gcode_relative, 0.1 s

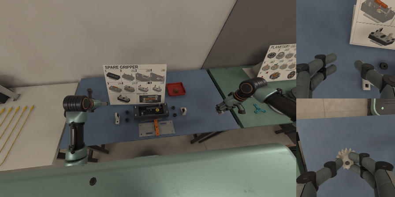R 380 -503 925, 0 0 -100, -1 100 0, 10, tips 0 -13 145, 12 13 146, -12 15 146. L 482 259 948, 48 0 -88, 0 -100 0, 31, tips 0 24 145, 12 -24 146, -12 -24 146. Base. Camera 122 -8 1530, 54 -5 -84, -10 -100 0

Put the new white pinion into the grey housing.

T1 G91 G1 X0.0 Y0.0 Z0.0 A0.0 B0.0 C0.0 S0.0
T2 G91 G1 X0.0 Y0.0 Z0.0 A0.0 B0.0 C0.0 S31.5
